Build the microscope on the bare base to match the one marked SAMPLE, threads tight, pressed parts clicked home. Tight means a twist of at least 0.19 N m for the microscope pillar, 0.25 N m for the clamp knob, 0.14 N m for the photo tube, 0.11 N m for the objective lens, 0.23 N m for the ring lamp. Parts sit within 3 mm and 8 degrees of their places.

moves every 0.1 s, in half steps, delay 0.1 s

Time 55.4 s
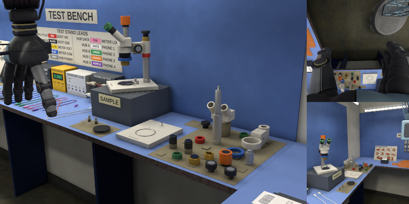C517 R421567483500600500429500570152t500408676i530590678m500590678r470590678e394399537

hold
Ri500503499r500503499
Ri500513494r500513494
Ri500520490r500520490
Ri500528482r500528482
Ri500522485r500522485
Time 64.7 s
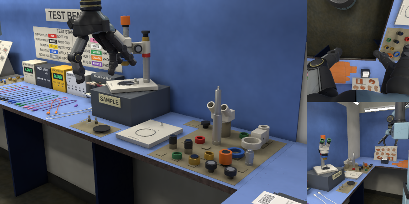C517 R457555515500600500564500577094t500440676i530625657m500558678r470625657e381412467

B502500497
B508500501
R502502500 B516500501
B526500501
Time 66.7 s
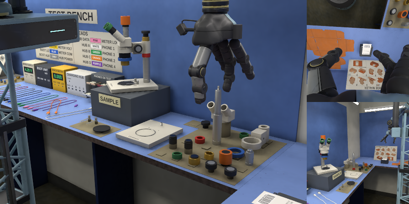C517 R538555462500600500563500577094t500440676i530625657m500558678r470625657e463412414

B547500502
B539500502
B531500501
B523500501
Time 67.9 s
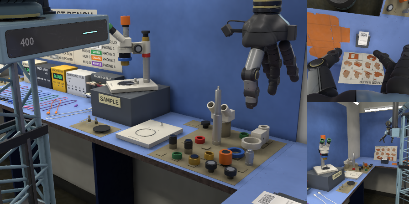C517 R562556456500600500559500581094t500440676i530625657m500558678r470625657e489412404

R500500502500498500500 B500500543
R501500502 B500500550
B500500555
B500500560
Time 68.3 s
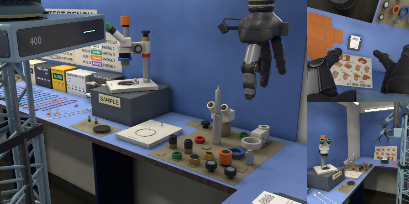C517 R564555475500600500549500587094t500440676i530625657m500558678r470625657e498412415

B500500565
B500500569
R500500502 B500500573
B500500576
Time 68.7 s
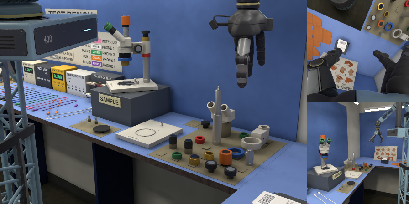C517 R562555504500600500532500595094t500440676i530625657m500558678r470625657e508412433

B500500580
B500500582
B500500584
B500500585
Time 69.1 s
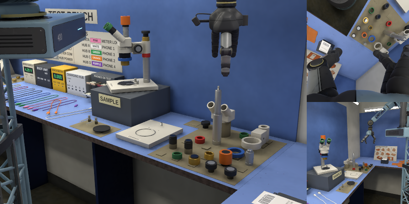C517 R553555539500600500510500599094t500440676i530625657m500558678r470625657e516412457

B500500586
B500500586
B500500585
B500500585
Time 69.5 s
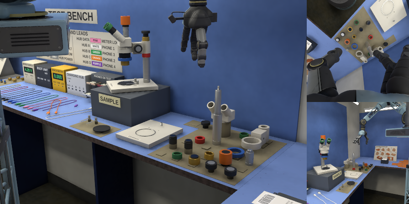C517 R535555573500600500486500599094t500440676i530625657m500558678r470625657e519412485

B500500584
B500500582
B500500579
B500500576
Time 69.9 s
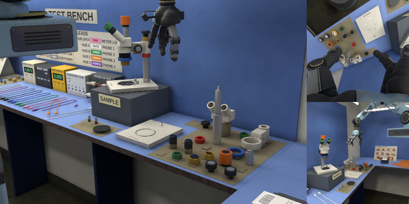C517 R509555602500600500463500593094t500440676i530625657m500558678r470625657e515412512

B500500573
B500500569
B500500565
B500500560
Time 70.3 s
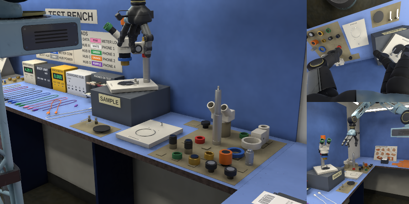C517 R482555621500600500445500583094t500440676i530625657m500558678r470625657e506412535

B500500555
B500500549
B500500543
R502500499 B500500537
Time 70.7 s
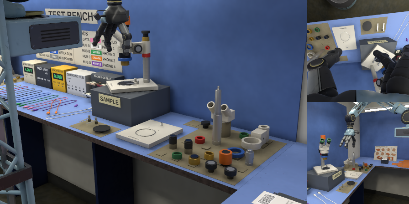C517 R459555632500600500432500573094t500440676i530625657m500558678r470625657e496412550

B500500531
B500500524
B500500518
R502500499 B500500511
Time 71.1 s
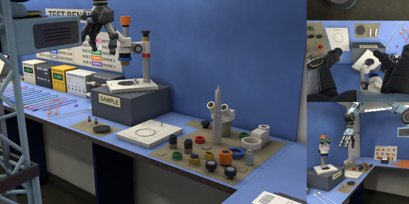C517 R444555636500600500425500566094t500440676i530625657m500558678r470625657e489412559

hold
hold
hold
R500502500
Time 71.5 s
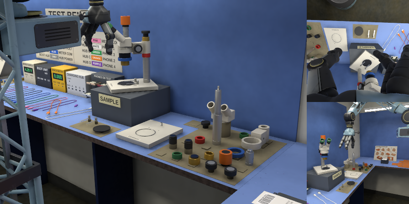C517 R442555637500600500424500565094t500440676i530625657m500558678r470625657e488412560

R500510500e500510500
R500520500e500520500
R500530500e500532500
R500538500e500538500
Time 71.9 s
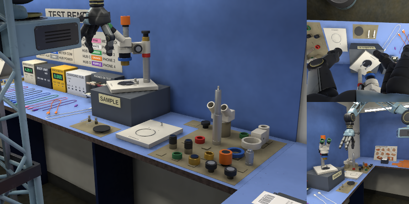C517 R442558637500600500424500565094t500440676i530625657m500558678r470625657e488414560

R500548500e499546504
R500554500e499548506
R500550500e499546504
R500544500e500544500
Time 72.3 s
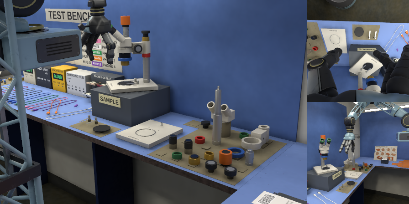C517 R442567637500600500424500566094t500440676i530625657m500558678r470625657e488423561

R498540500e500542500
R498542500e500542502
R498542500e500542502
R500540500e500542500
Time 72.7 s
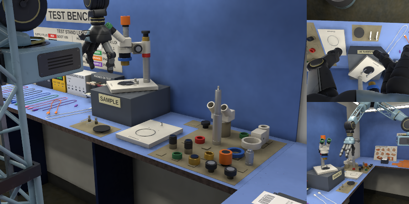C517 R442577637500600500424500566094t500440676i530625657m500558678r470625657e488434561

R500538498e499540498
R500542498e498542500
R500544500e500544500
R500544500e500544500
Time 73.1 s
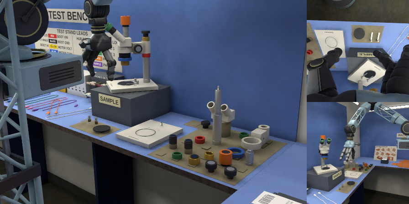C517 R442584637500600500424500565094t500440676i530625657m500558678r470625657e488440561

R500544500e500544500
R500542500e500544500
R500542500e500544500
R500542500e500544500
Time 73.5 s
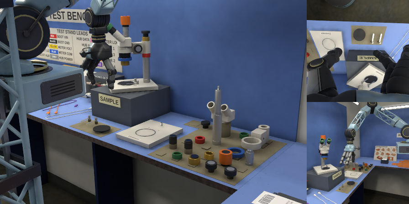C517 R442594637500600500424500565094t500440676i530625657m500558678r470625657e488449561

R500542498e500544500
R500542500e500542500
R500542500e500542500
R500542500e500542500
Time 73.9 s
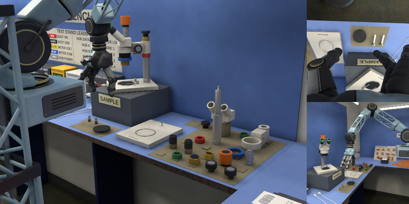C517 R442603637500600500424500565094t500440676i530625657m500558678r470625657e488460561

R500542500e500542500
R500540500e500542500
R500534500e499538496
R500526500e500532494
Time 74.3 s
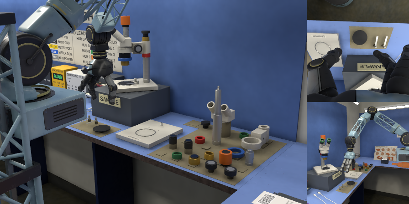C517 R442612637500600500424500565094t500440676i530625657m500558678r470625657e488468561

R500516498e499520496
Re500508498
R500500500
hold
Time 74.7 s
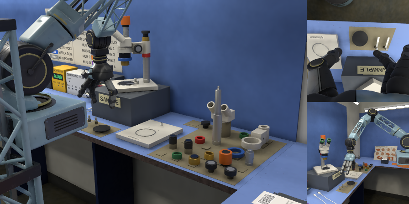C517 R442614637500600500424500565094t500440676i530625657m500558678r470625657e488471560

hold
hold
R498504500500490500500
R494510499500478500500
R488518499500460500500
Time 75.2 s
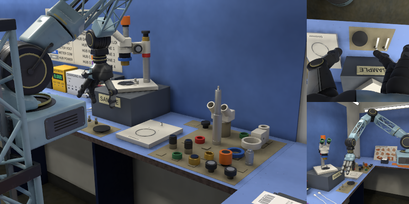C517 R442615637500600500422500562094t500440676i530625657m500558678r470625657e488471560

R484524498500444500500e522534510
R480526497502436500500e529540509
R482526498502436500500
R484522498500444500500
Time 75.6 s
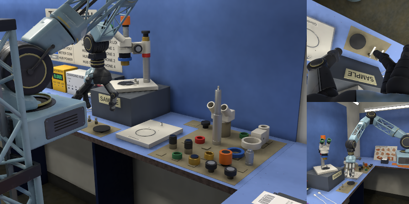C517 R439619636499600500404499527094t500440676i530625657m500558678r470625657e492477562

R485518500500456500500
R492510500500472500500
R496506499500484502500
R498502500500492502500
